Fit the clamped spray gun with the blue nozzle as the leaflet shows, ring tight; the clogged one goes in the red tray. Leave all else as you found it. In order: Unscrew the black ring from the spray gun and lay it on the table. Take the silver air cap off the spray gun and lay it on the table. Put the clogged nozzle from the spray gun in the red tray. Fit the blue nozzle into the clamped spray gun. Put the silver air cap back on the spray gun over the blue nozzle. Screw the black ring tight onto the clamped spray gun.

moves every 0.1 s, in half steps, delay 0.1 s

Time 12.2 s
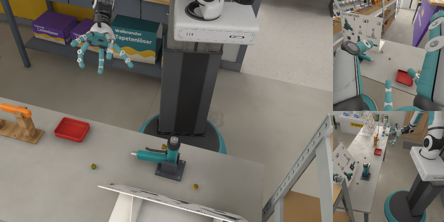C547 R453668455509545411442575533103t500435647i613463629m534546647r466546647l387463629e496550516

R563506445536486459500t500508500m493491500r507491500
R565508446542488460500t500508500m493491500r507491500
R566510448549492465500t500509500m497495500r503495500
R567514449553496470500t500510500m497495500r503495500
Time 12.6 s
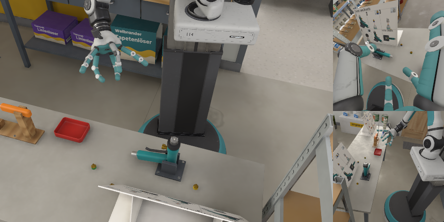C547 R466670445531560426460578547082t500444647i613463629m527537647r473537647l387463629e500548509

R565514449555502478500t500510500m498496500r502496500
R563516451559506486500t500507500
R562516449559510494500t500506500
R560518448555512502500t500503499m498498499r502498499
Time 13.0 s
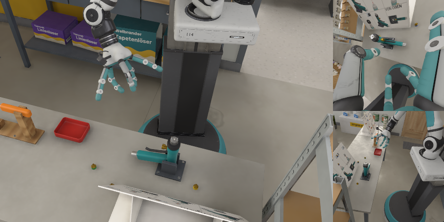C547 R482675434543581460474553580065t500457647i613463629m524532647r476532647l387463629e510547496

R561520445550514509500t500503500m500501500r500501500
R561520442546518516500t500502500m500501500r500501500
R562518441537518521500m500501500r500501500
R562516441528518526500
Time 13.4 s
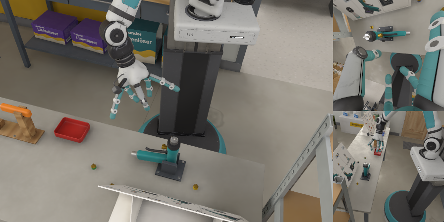C547 R494680421532594489481518596063t500460647i613463629m523532647r477532647l387463629e518549484

R561516442521518527500
R562514443514516525500
R562512446507514523500
R562510449503512521500
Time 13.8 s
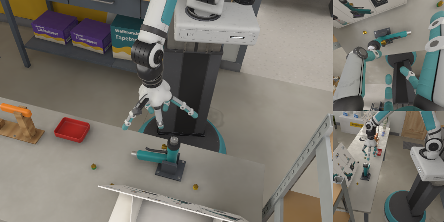C547 R506684410515599500489502599062t500461647i613463629m523532647r477532647l387463629e525550477

R552506460500508518500
R539506472499506514500
R522502486
hold
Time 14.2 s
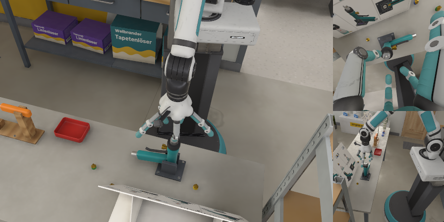C547 R517686401500600501496499600062t500461647i613463629m523532647r477532647l387463629e533552472

R498498501
hold
hold
hold
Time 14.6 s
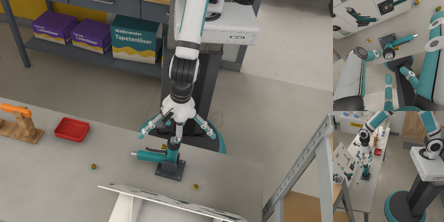C547 R518686400500600500496500600062t500461647i613463629m523532647r477532647l387463629e534552472

hold
R498496504
hold
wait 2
R500516503500502500500
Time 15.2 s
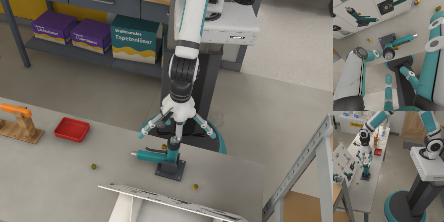C547 R518686400500600500496500600062t500461647i613463629m523532647r477532647l387463629e534552472

R498534504500504500500
R497548503500504500500
R497554503500504500500
R500550503
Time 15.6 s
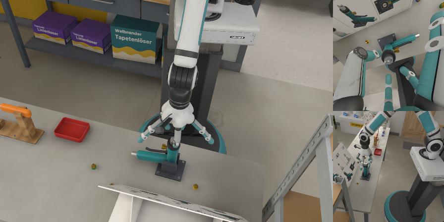C547 R517696400500600501499499600062t500461647i613463629m523532647r477532647l387463629e532557466

R500542503t500502500m499498500r501498500
R500530503t500506500m497496500r503496500
R498518504t500509500m495493500r505493500
R500506503t500510500m494491500r506491500
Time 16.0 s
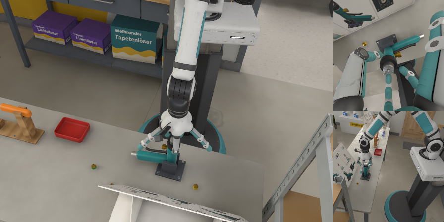C547 R518703400500600501500499600056t500465647i613463629m521529647r479529647l387463629e532560463

Rt500506500m497496500r503496500
Rt500504500m497495500r503495500
Rt500507497i499500502m497496498r503496498l501500502
R498498501500496500500t500514493i497501503m493490495r507491495l503501503
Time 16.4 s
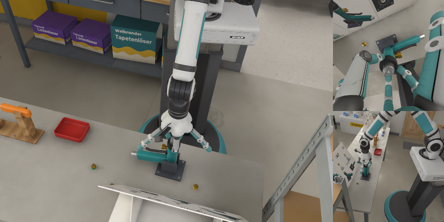C547 R518703401500600500500500600041t500471647i613463629m517523647r483523647l387463629e532561462

R498498501500478500500t500518491i494502505m491488493r509488493l506502505
R500498503500454500500t500515492i494502505m493489494r508490494l506502505
R500498503500424500500t500517492i494502505m493486493r510489493l506502505
R500496503499404498500i494502505m496484494r513490493l506502505
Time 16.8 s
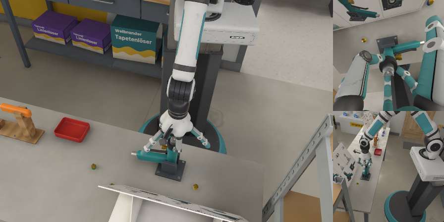C547 R517703400500600501467499594039t500473646i606466635m513524646r481521646l394465635e532561462

R501496504499394498500t500518491i494502504m496483493r514489492l506502504
R500496503500394500500i494502504m495484493l506502504
R498496501500394500500i494502504m492486493r510488493l506502504
R498496501500394500500i493502504r508488493l507502504
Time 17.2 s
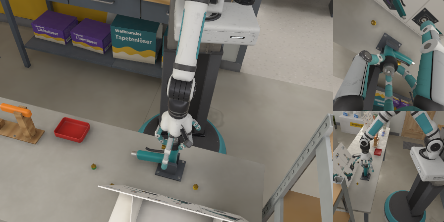C547 R518703401500600500410500543039t500473646i599468640m517522646r485522646l401468640e532561462

R498496501500394500500i493502504m491487493l507502504
R498496501500396500500i493502504l507502504
R498496501500396500500
R500496503500394500500
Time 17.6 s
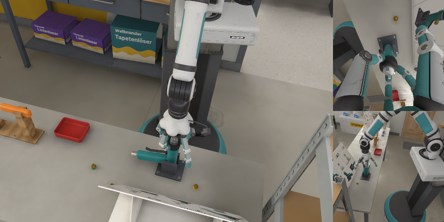C547 R517703401500600500406500466039t500473646i591470644m516523646r484522646l409470644e532560463

R500496503500394500500
R500496503500396500500
R500496503500396500500
R500496503500394500500
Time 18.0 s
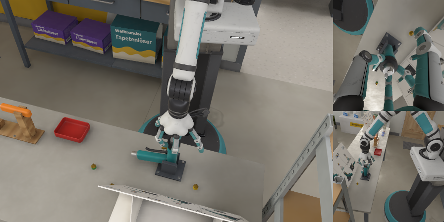C547 R517703401500600500458500409039t500473646i590470645m516523646r484522646l410470645e532560463

R500496503500394500500
R500496503500396500500
R500496503500396500500
R500496503500394500500
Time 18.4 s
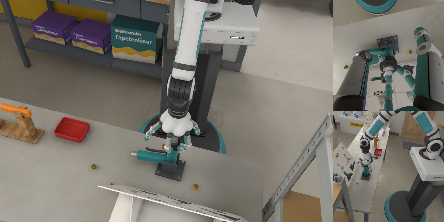C547 R517703401500600500536500407039t500473646i590470645m516523646r484522646l410470645e532560463

R500496503501394502500i499501500m493485492l501501500
R500496503501396502500
R500496503500396500500
R500496503500394500500
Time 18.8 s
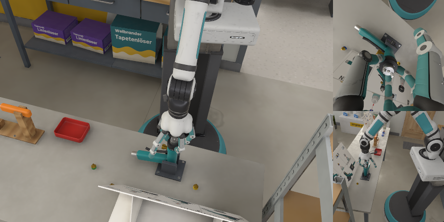C547 R517703400500600500592500460039t500473646i589471645m516523646r484522646l411471645e532560463

R500496503500394500500
R500496503500396500500m492485492r510487493
R500496503500396500500
R500496503500394500500
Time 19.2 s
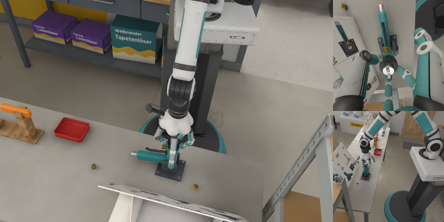C547 R518703400500600500593500537039t500473646i589471645m516522646r484522646l411471645e532560463

R500496503500396500500t500517492m493486493r509489494
R500496503500410500500t500508497m497494498r504495498
R500496503500430500500t500499500m499500500r499500500
R498496501500458500500m500501500
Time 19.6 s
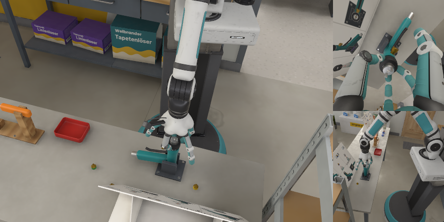C547 R518703401500600500550500587040t500472647i589471645m516523647r483522646l411471645e532560463

R498498501r500501500
Rt500500499m501500499
Rt500499499m502501499r500502499
Rt500494500i504499498m504504500r497505500l496499498
Rt500494500i514495492m505505500r496506500l486495492
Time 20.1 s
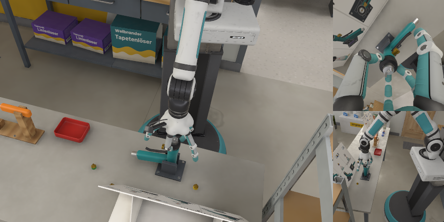C547 R518703400500600500544500590044t500470646i589471645m517525646r482524646l411471645e532560463

Ri516495491m503503500r497504500l484495491
R500498503500508500500t500499500i515495490m501501500l485495490
R500498503500530500500i511496491l489496491
R500498503500556500500
